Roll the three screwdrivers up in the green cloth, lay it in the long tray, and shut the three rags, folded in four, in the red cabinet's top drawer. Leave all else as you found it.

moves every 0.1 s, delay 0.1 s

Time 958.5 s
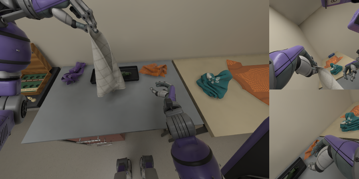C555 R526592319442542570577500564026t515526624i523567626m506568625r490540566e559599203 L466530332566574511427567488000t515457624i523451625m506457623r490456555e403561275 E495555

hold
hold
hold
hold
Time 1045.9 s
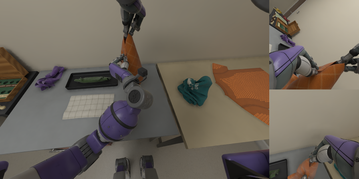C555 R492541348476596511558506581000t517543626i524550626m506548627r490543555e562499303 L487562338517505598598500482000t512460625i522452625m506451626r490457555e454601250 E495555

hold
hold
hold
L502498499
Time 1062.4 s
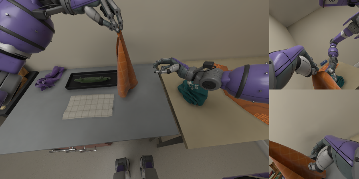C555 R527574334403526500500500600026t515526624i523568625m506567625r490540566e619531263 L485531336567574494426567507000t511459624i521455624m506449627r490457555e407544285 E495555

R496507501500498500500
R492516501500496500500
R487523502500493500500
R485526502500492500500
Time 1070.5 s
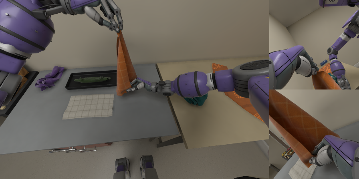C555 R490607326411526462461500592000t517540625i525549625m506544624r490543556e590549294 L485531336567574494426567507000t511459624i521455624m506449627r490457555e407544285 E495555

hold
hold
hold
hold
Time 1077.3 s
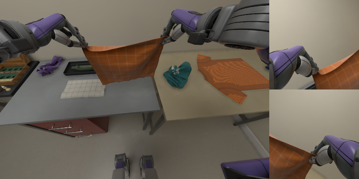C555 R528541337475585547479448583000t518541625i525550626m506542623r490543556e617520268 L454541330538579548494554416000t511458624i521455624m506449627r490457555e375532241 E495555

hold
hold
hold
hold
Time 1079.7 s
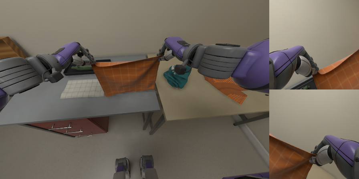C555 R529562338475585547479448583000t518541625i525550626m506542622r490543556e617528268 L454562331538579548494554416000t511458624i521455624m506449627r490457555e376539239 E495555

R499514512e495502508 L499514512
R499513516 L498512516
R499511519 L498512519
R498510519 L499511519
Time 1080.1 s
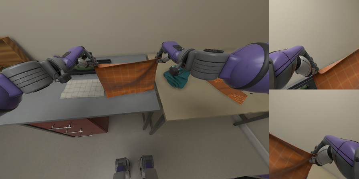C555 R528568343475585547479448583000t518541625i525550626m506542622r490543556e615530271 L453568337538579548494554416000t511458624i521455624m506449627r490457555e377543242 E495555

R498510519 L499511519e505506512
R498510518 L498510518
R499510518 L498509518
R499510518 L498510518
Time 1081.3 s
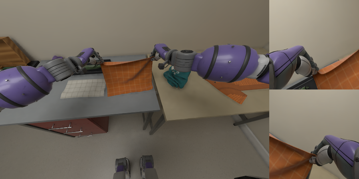C555 R526582365475585547479448583000t518541625i525550626m506542622r490543556e606536283 L451582359538579548494554416000t511458624i521455624m506449627r490457555e385552256 E495555

R499515514 L499516514
R499515514 L499516513
R499515513 L499515513
R499516512 L498516513
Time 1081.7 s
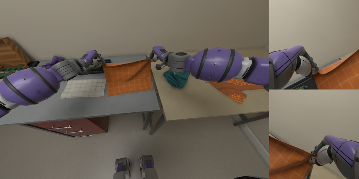C555 R526589372475585547479448583000t518541625i525550626m506542622r490543556e602540286 L451589365538579548494554416000t511458624i521455624m506449627r490457555e389556260 E495555

R499516512 L499516513
R499516512 L499516512
R499513510e492505506 L499512509
R499509507 L499509506
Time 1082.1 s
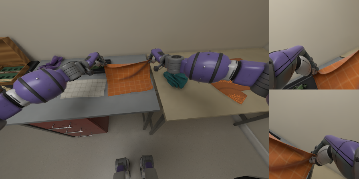C555 R525596377475585547479448583000t518541625i525550626m506542622r490543556e599544288 L451596371538579548494554416000t511458624i521455624m506449627r490457555e393559263 E495555

R500504503 L499505503
L500501501
R500500500
hold
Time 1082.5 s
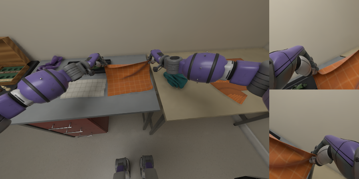C555 R525597378475585547479448583000t518541625i525550626m506542622r490543556e597545289 L450597372538579548494554416000t511458624i521455624m506449627r490457555e394561264 E495555

hold
hold
L500500501
R500500501
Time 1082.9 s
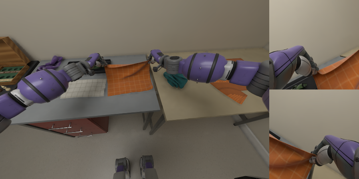C555 R525597378475585547479448583000t518541625i525550626m506542622r490543556e597545289 L451597372538579548494554416000t511458624i521455624m506449627r490457555e394561264 E495555

L500500501
hold
hold
hold
R500505500502500500500 L500503498502500500500
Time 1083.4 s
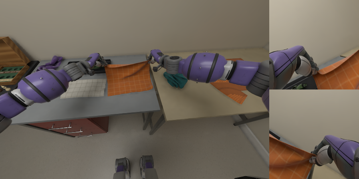C555 R525597378475585547479448583000t518541625i525550626m506542622r490543556e597545290 L451597372538579548494554416000t511458624i521455624m506449627r490457555e394561265 E495555

R500510499504500500500 L501507496504499501500
R499516498506500500500 L502510493506498503500
R499516497507500501500 L502510491507498503500
R500516496507500501500 L501511488507498503500e508525481
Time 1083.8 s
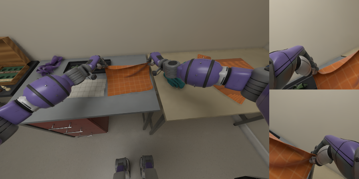C555 R525602378475582552479443579000t518541625i525550626m506542622r490543556e596550288 L451600370535576554494559420000t511458624i521455624m506449627r490457555e396567261 E495555

R501512495507501501500 L501510488507498503500
R501511491506500501500 L502510486506498502500
R501510488505500500500 L502510485505498502500
R501508487505500500500 L502508484505498502500
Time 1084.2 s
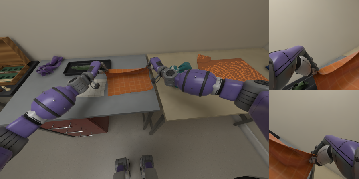C555 R525607375474576559480436574000t518540625i525550626m505542622r490543556e596559284 L451605365531572562494566425000t511458624i521455624m506449627r490457555e399577253 E495555

R501508486505500501500 L503509483505499502500
R501509487505500501500 L502509484504499502500
R501509488504500500500e502506493 L502510485503499502500
R501509489503500500500 L502510485503499501500
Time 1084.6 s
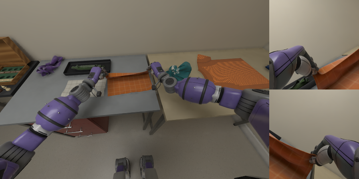C555 R526610370474572565481430569000t518540625i525550626m505542622r490543556e597564279 L452608358528569567493571429000t511458624i521455624m506449627r490457555e403585243 E495555

R501508489 L502510486503499501500
R501509489502500501500 L502510486
R501509490502500501500 L502510486502499501500
R501510490502500500500 L502511486
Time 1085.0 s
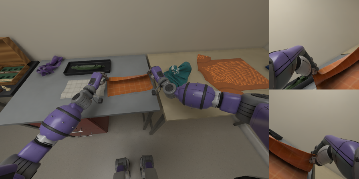C555 R526614365473569567481428567000t518540625i525550626m505542622r490543556e598566277 L452612352526567569493573432000t511458624i521455624m506449627r490457555e408591235 E495555

R500510490502500500500 L502512486502500501500
R500510490 L501511488
R501511490 L501513488
R501511490 L502513489
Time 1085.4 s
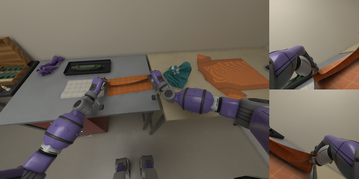C555 R526618361473568568481427565000t518540625i525550626m505542622r490543556e598569274 L453617347525566571492574433000t511458624i521455624m506449627r490457555e414595228 E495555

R501512491 L502514489
R501509493 L501511491
R500507495 L501508493
R500504497
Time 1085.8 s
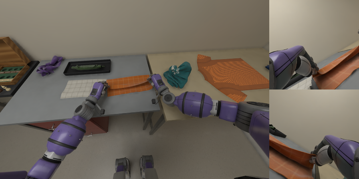C555 R527622358473568568481427565000t518540625i525550626m505542622r490543556e598571272 L454622342525566571492574433000t511458624i521455624m506449627r490457555e419598222 E495555

hold
hold
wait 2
R500500498 L500500498498500500500
R501500496 L500500495497500500500
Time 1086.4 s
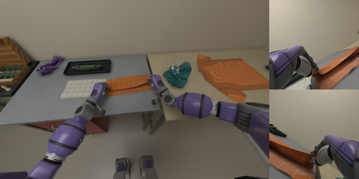C555 R527623357473568568481427566000t518540625i525550626m505542622r490543556e598572271 L454623342525566571492574433000t511458624i521455624m506449627r490457555e420598221 E495555

R501500494 L501499493495500499500
R501500494 L502499492494500499500
R500500494 L501498493494500499500
R500501494e502498500 L501499493493500500500e476486506
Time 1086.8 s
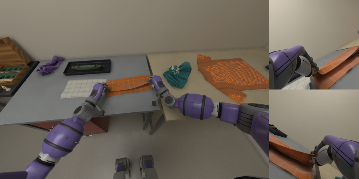C555 R527623355473568568481427566000t518540625i525550626m505542622r490543556e599571270 L454623339526571566493570429000t511458624i521455624m506449627r490457555e413595222 E495555

R501501495 L501500494493500500500e476485509
R501501497 L500500496494500500500
R500502496 L500501497495500499500
R500503496 L500504497495500499500
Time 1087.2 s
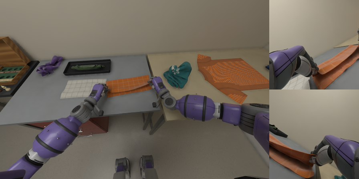C555 R527623353473568568481427566000t518540625i525550626m505542622r490543556e600571270 L455622336526576559493563422000t511458624i521455624m506449627r490457555e404589224 E495555

R500505497 L500506498496500500500
R500506498 L500508499496500500500
R500505499 L500508500497500500500
R500503500 L500506500498500500500
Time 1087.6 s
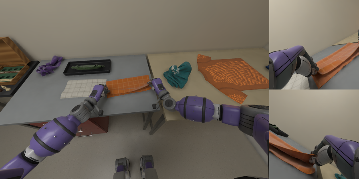C555 R527625351473568568481427566000t518540625i525550626m505542622r490543556e599572269 L455625335526580554494558419000t511458624i521455624m506449627r490457555e402587226 E495555

R500502500
hold
hold
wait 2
Rt501527487i495486494m499495496r500500501 Lt506475488i498509495m499514491r500500501
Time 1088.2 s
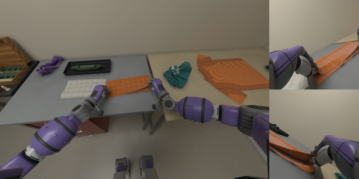C555 R527626351473568568481427566000t518540625i525550626m505542622r490543556e599572269 L455627335526581553494556418000t511458624i521455624m506449627r490457555e402587227 E495555

Rt499513494i497496498m500505500r500499504 Lt505489495i501498500m500504495r500501505
Rt497497498i497508500m501514502r500499505 Lt504505499i502488501m500492498r500502508
Rt497491499i497512500m500515502r500497507 Lt504512501m500490499r500500507
Rt497488501i499513500m500519504r500498507 Lt503513501i502486500m500491499r500501505
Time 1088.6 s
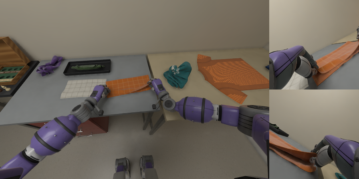C555 R527626351473568568481427566000t517541623i525556626m506549622r490542560e599572269 L455627335526581553494556418000t513459623i522446625m506444625r490459562e402587227 E495555

Ri499507499m500513502 Lt501508501i502492500m500495500r500501503
Rt499497501i499501500m500505501 Lt500502500i501496500
Rm500499500
Rt500501500
Li500501500
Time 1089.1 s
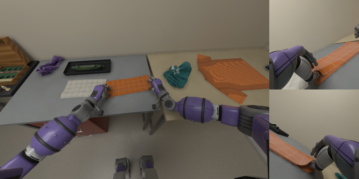C555 R527626351473568568481427566018t515530625i523563626m506563625r490540566e599572269 L455627335526581553494556418017t515469624i524437625m506437625r490460566e402587227 E495555

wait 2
R501500499
R502500498 L499500499
R504500497 L498500497
R505500495 L498500495
R505500492 L497500492
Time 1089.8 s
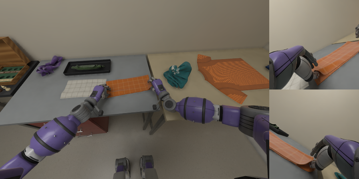C555 R528626351473568568481427566017t515531625i523563626m506562625r490540566e600572269 L454627334526581553494556418016t515469624i524438625m506437625r490460566e402587226 E495555

R505500489 L496500490
R506499487 L496500489
R507499486 L496500487
R508496481 L494498481
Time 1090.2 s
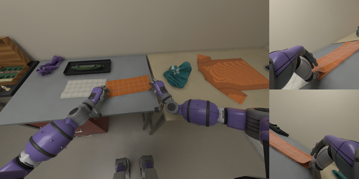C555 R530626346473568568481427566017t515531625i523563626m506562625r490540566e602571266 L453626331526581553494556418016t515469624i524438625m506437625r490460566e401586222 E495555

R509492476 L493493477
R506487480499501499500e513487492 L492488480500498502500
R503483488497503498500 L492485487499496503500
R500479497495505497500 L491482495499495505500e486486501
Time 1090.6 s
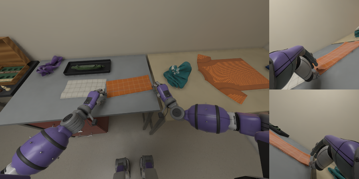C555 R533623338474569568481427566017t515531625i523562626m506562625r490540566e607567262 L450624322525581553494556418016t515469624i524438625m506437625r490460566e398583214 E495555

R499477500494506496500 L492479500499494507500
R497473501494506495500 L493475501499493508500
R497470500494506495500 L493472502499492508500
R495466500494506496500 L493469505499492508500
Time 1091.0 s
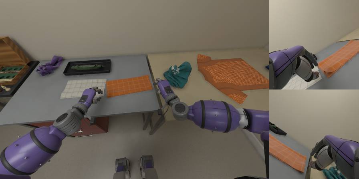C555 R534613337484575564483434573017t515531625i523562626m506562625r490540566e610563262 L446615321513583554496555416016t515469624i524438625m506437625r490460566e393578216 E495555

R494465501494506496500e499488514 L493467507499493507500
R494470500495505496500 L494472506499494506500
R495476500496503497500 L496478505499496505500
R497488500 L499488503
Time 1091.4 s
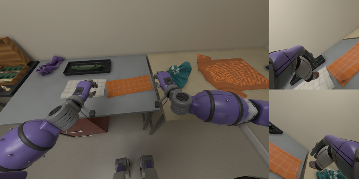C555 R532599337493581559486441580017t515531625i523562626m506562625r490540566e610558267 L442602323498585553500553415016t515469624i524438625m506437625r490460566e391576222 E495555

L500495501500499501500
R500500500500501500500
hold
hold
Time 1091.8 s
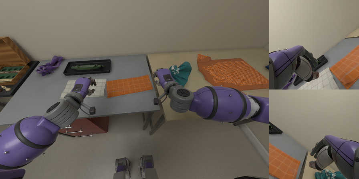C555 R531596337495582557486443581017t515531625i523562626m506562625r490540566e609558269 L442599324495585553500553415016t515469624i524438625m506437625r490460566e391576224 E495555

hold
B501501500
B501504500
B501506500
B501509500
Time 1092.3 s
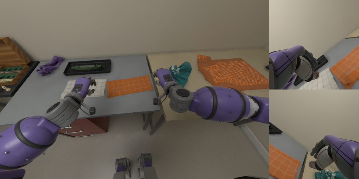C555 R531596337495582557487443581017t515531625i523562626m506562625r490540566e609558269 L442599324495585553500553415016t515469624i524438625m506437625r490460566e390576224 E495555

L499500500 B501511500
B501514500
B501516500
B502519500
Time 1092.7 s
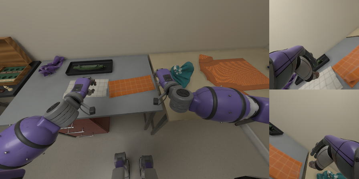C555 R531596337495582557487443581017t515531625i523562626m506562625r490540566e609558269 L442599324495585553500553415016t515469624i524438625m506437625r490460566e391576224 E495555

B502521501
B502523501
B503525500
B503527500
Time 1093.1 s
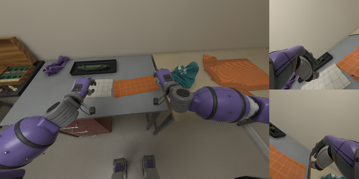C555 R531596337495582557487443581017t515531625i523562626m506562625r490540566e609558269 L442599324495585553500553415016t515469624i524438625m506437625r490460566e391576224 E495555

B503529500
B503531501
B503533501
B503534500
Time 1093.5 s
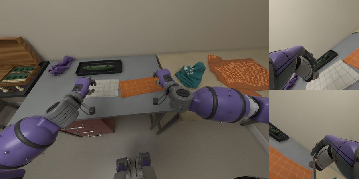C555 R531596337495582557487443581017t515531625i523562626m506562625r490540566e609558269 L442599324495585553500553415016t515469624i524438625m506437625r490460566e391576224 E495555

B504535500
B504537500
B504538501
B504539501
